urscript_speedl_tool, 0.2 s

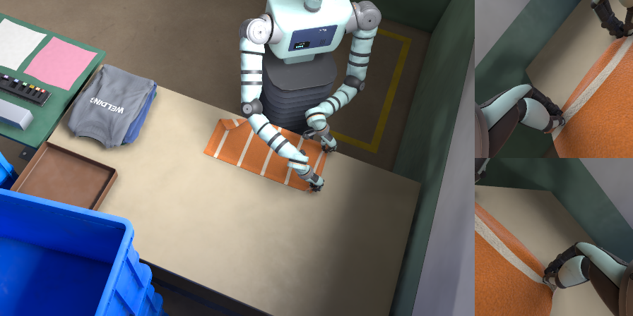R 415 1855 861, 1 100 0, 91 -1 -41, 0, tips 13 31 105, 18 41 105, 2 42 106. L 484 1855 1042, 0 100 -1, -87 0 50, 0, tips 13 -31 105, 17 -42 105, 4 -46 105. Base. Camera 2671, 4 88 47, 100 -5 0

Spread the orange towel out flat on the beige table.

speedl(in_tool([-0.003, 0.004, -0.005, 0.00, 0.00, 0.00]), a=5) # right
rq_move(255) # right
set_thumb([0.000, 0.000, 0.000]) # right
set_index([0.000, 0.000, 0.000]) # right
set_middle([0.000, 0.000, 0.000]) # right
speedl(in_tool([0.000, 0.000, 0.000, 0.00, 0.00, 0.00]), a=5) # left
rq_move(255) # left
set_thumb([0.000, 0.000, 0.000]) # left
set_index([0.000, 0.000, 0.000]) # left
set_middle([0.000, 0.000, 0.000]) # left
set_base([0.000, 0.000, 0.00])
